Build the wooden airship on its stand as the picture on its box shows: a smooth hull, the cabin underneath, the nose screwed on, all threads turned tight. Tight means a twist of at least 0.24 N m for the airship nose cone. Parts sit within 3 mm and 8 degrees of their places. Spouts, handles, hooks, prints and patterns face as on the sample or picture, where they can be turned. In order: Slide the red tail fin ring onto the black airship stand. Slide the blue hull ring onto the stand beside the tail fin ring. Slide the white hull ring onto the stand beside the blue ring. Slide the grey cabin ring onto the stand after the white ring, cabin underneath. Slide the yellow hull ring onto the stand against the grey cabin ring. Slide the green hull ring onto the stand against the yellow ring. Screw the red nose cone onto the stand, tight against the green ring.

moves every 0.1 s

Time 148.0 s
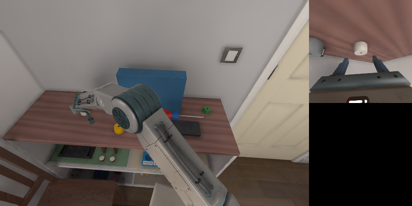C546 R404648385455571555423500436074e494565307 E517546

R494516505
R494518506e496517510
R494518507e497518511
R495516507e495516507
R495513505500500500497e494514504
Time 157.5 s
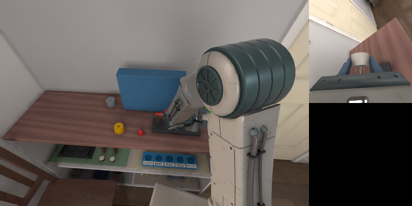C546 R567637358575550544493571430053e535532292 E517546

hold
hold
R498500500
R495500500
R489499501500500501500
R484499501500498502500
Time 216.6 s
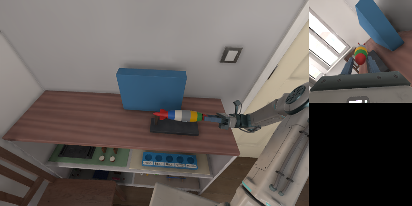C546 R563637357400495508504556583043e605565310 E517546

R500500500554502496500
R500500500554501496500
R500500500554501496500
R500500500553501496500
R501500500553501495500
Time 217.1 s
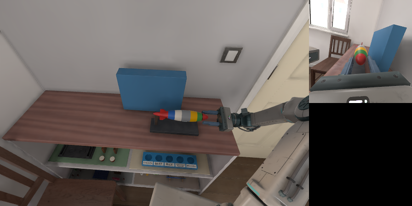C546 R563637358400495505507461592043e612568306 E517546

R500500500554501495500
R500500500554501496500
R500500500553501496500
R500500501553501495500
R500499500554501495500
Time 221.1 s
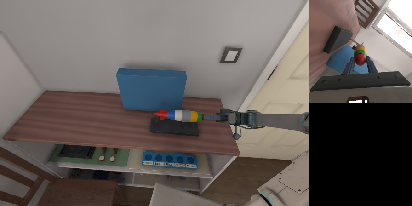C546 R562637357400502505495417445035e626573291 E517546

R499500500447500505500
R499500500446499505500
R499500500446499505500
R499500500446500505500
R499500500447500505500
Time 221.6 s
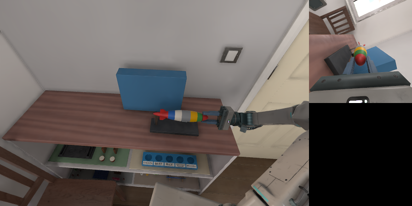C546 R562637357400499505503408539035e618569299 E517546

R499500499447500505500
R499500499446500505500
R500500499446500505500
R500499500447499505500
R499499500447499505500
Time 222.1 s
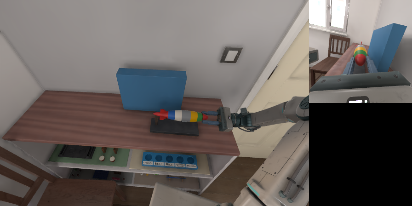C546 R562637357400496508508481598035e611566305 E517546

R499499500446500505500
R499500499446500505500
R500500499447500505500
R500500499446500505500
R500500500446500505500
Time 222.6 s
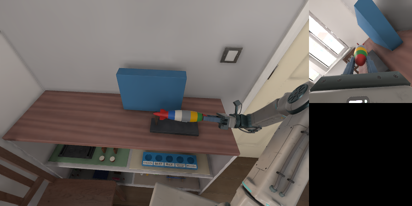C546 R562637357401497511506572569035e604563309 E517546

R499500500446500505500
R499499500447500505500
R499499500447500505500
R500499500446500505500
R500499500446500505500
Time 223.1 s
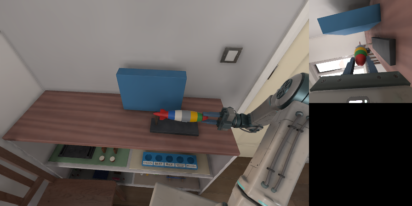C546 R562636357401501513499599488035e598560312 E517546

R500499500448500505500
R499499500455500504500
R499499500465500503509
R499499500480500502500
R500500500
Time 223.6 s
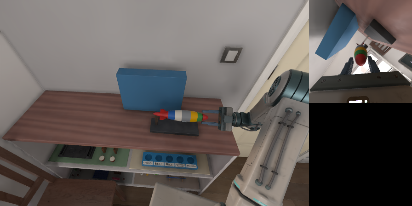C546 R562636357401504511494567426044e593559315 E517546

hold
R500501500503500500500
R500500500514500499500
R500500500527500498500
R501500499540500496500
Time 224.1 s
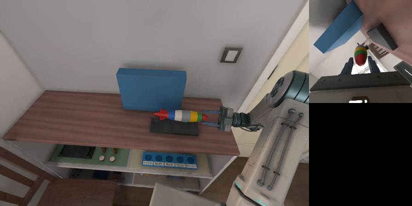C546 R562636357401502512495584446044e594560314 E517546

R500500499549500495500
R500500500553500495500
R500500500554500495500
R500500500555500495500
R500500500555500495500
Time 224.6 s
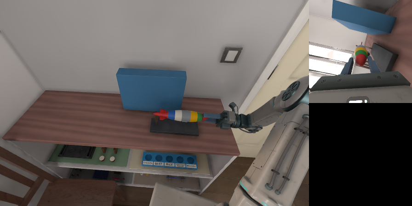C546 R562636357401499512504592540044e601561311 E517546

R500500500555500495500
R500500500555500495500
R500500500554500495500
R500500500554500495500
R500500500554500495500
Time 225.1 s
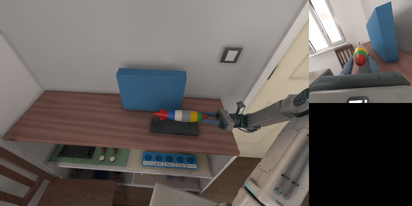C546 R561636357400496509508515598044e608564307 E517546

R500500500555500495500
R500500500555500495500
R501500500554500495500
R500500500554500495500
R500500500555500495500
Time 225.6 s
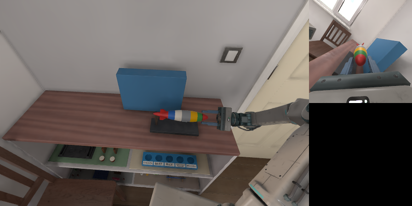C546 R562637357400497505506432573044e614568303 E517546

R500500500555500495500e510504491
R501500500554501495500
R500500500554500495500
R500499500554500495500
R500499501555500495500
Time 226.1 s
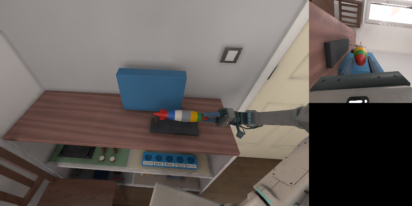C546 R562636357400501504498404472044e621570297 E517546

R500500500555500495500
R500500500554500495500
R500500499554501495500
R500500499554501495500
R501499499555500495500
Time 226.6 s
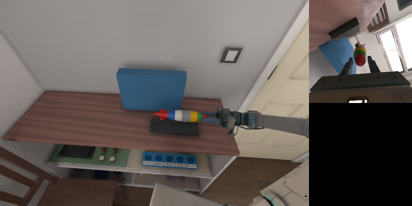C546 R561637357400504507492472404044e630577288 E517546

R501499500555500495500
R500500500553500495500
R500500500545500495500
R500500500535500497500
R500500500520500498500e508515490
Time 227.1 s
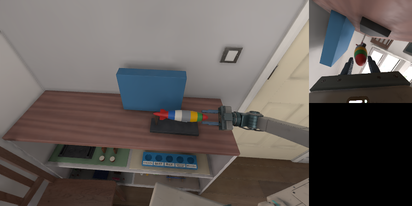C546 R562637357401504510493547412044e638588279 E517546

R500500500
hold
hold
hold
R500500499500501500497
R500500499500501500496
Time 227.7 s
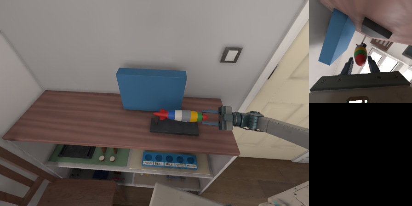C546 R561636357401504510493552415044e639589277 E517546

hold
R500500500500500500497
hold
R500500500500500500497
hold
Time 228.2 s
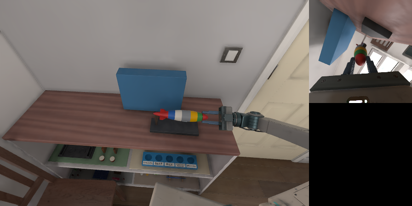C546 R562636357401504511493552415034e639589277 E517546

R500500500500500500497
hold
hold
R500500500498500501500
R500500500487500502500
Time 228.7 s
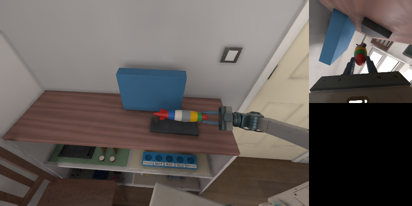C546 R562636357401504511492549413034e639589277 E517546

R500500500473500503500
R500501500460500503500
R500501500451499504500
R500501500446499505500
R499501500445500505500
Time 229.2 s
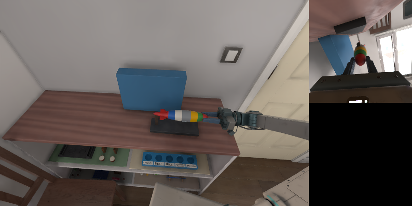C546 R562636357400504508492480402034e632579284 E517546

R499501500445500505500
R499501500445499505500
R499501500445499505500
R499501500446499505500
R499501500446500505500
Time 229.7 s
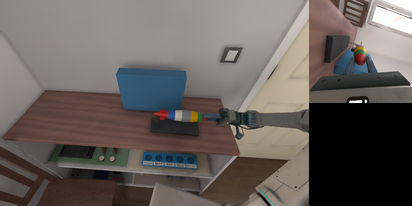C546 R562636357400501505498404474034e624572294 E517546

R499501500445500505500
R499500500445499505500
R499500500445499505500
R499500500446500504500
R499500500446500504500
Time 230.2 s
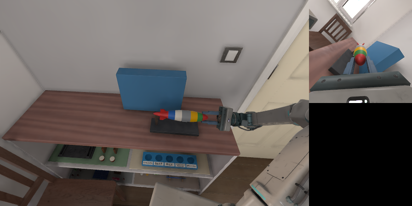C546 R562637357400498506506426567034e616568301 E517546

R499500499445500505500
R499499499445500506500
R499499500446500506500
R499499500446499505500
R499499500446499505500
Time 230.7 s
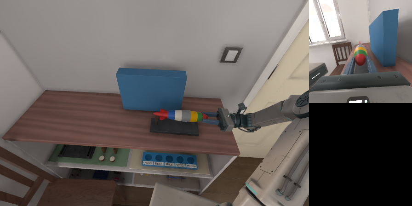C546 R562637357400497509509507599034e609565306 E517546

R500499499445500506500
R500499500445500506500
R500499500446500505500
R499499500446500505500
R499499500445500505500
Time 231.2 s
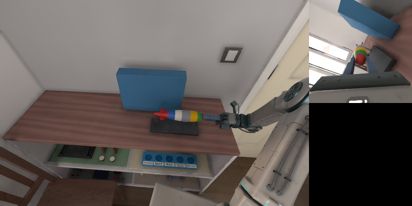C546 R562636357401499512504592539034e602562310 E517546

R500499500445500506500
R500499500446500505500
R500500500446500505500
R500500500447500505500
R499500500454500504500
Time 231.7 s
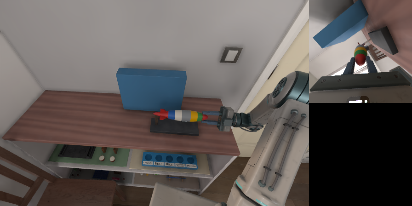C546 R562636357401502512495584445034e595560313 E517546

R499500500464500503510
R500500500480500502500
R500500500493500501500
hold
R500500500502500500500
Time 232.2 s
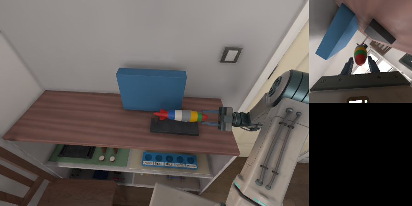C546 R562636357401503511494567426044e593559314 E517546

R500500500513500498500
R500500500527500497500
R500500500541500496500
R500500500550500496500
R500500500553500495500
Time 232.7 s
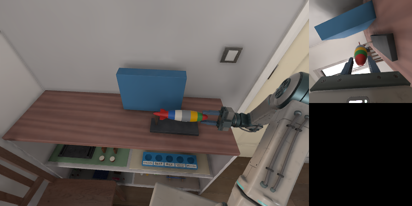C546 R561636358401501512498596472044e597560312 E517546

R500500499554500495500
R500500499555500495500
R501501500555500495500
R500500500555500495500
R500500500554500495500
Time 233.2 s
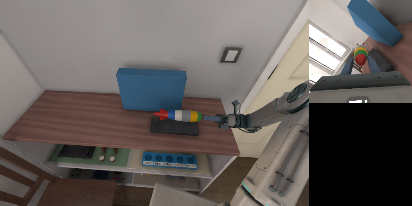C546 R561636357401497511506568573044e604562309 E517546

R500500500554500495500
R500500500555500495500
R500500500555501495500
R500500500554501495500
R500500500554500495500
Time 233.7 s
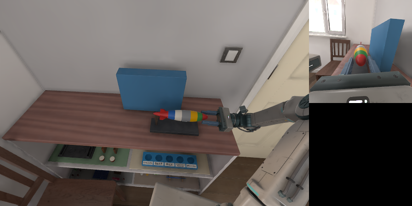C546 R561636357400496508509475597044e611565305 E517546

R500500501555500494500
R501500501555500494500
R501500500554500495500
R500500500554500495500
R500500500554500495500
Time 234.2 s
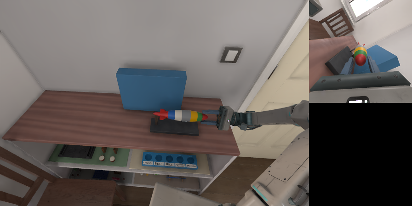C546 R561636358400499505503409540044e617569300 E517546

R500500500554500495500
R500499500555500495500
R500499500555500494500
R500500500554500494500e513506486
R500500500554500495500
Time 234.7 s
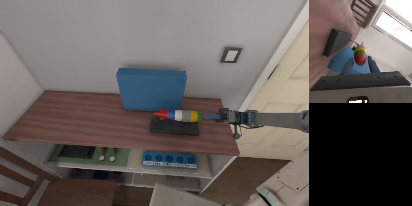C546 R561637358400503505494423437044e625573293 E517546

R500500500554500495500
R500500499554500495500
R500499499555500495500
R500500500555500495500
R501500500553501495500
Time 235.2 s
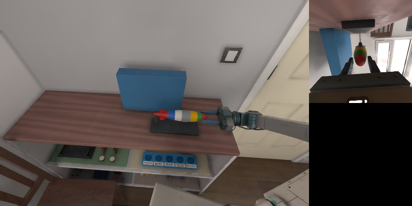C546 R561637358400504509492512401044e634582283 E517546

R500500500545501496500e513520484
R500499500535500497500e511520487
R500500500520500498500
R501500500507500499500
hold
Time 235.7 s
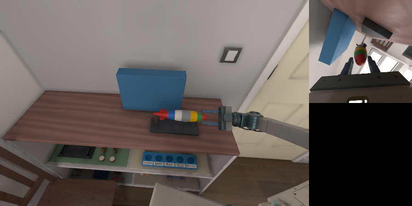C546 R561637358401504510493553415044e639590277 E517546

hold
hold
R500500500500500500497
R500500500500500500496
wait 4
R500500500500500500497
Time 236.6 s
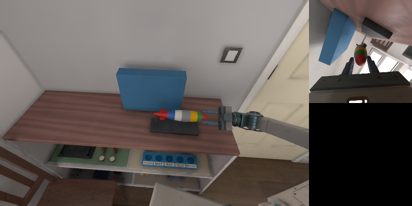C546 R561637358401504510493552415040e639590277 E517546

hold
R500500500500500500497
hold
R500500500498500500497
R500500500489500501500
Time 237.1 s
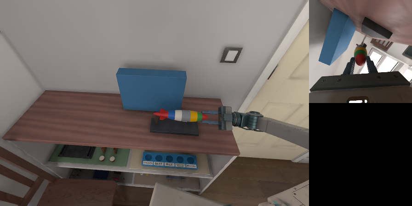C546 R561637358401504510493552415035e639590278 E517546

R500500500477500502500
R500500500464500503500
R500500500456500504500
R499500500452500504500
R499500500452500504500
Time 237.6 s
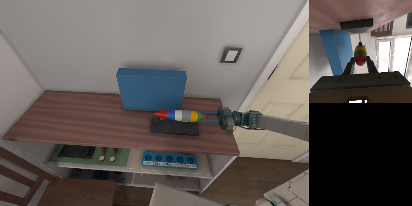C546 R562636358400504508492498400034e633580284 E517546

R499500500452500505500
R499500500452500505500
R499501500452499504500
R499501500452499504500
R499501500452500504500
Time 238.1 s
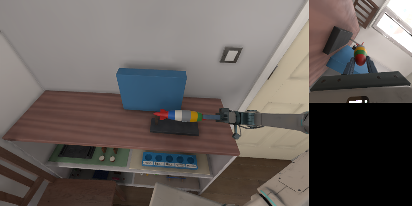C546 R562637358400503505495416446034e625573293 E517546

R499500500453500504500
R499500500460500504500
R499500500469500503500
R499500500482499502500
hold
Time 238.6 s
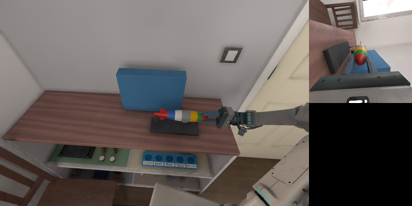C546 R561637358400500505500400505034e620570298 E517546

R500500499499500500500
hold
R500500500498500500493
R500500500487500501500
R500500500473500503500
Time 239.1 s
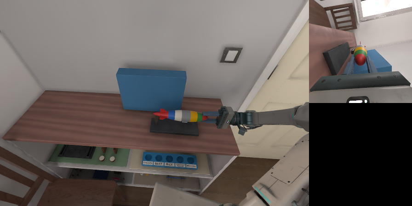C546 R561637358400500504501401515034e619570298 E517546

R499500500459500504500
R499500500450500505500
R499500500446500505500
R499500499445500505500
R499500499445500505500
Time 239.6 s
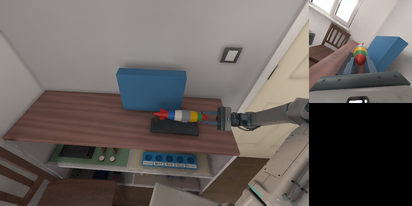C546 R561637357400497507507449586034e613567303 E517546

R499500500447499505500
R499499500454499505500
R500499500464500503500
R500499500480500502500
R500499500493500501500
